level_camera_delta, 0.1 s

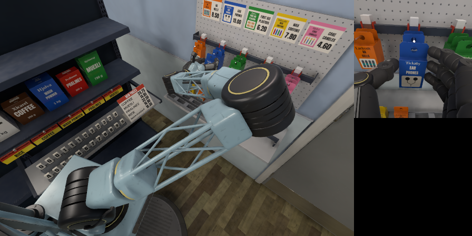R 152 524 793, 67 14 73, 73 0 -68, 53, tips 0 -39 176, 30 36 178, 0 37 178, -30 36 178. Base. Camera 835, -3 78 62, 100 4 0

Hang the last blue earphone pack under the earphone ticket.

R502500501500500499497t500501500i500500500m500498499r500498500 B500500500
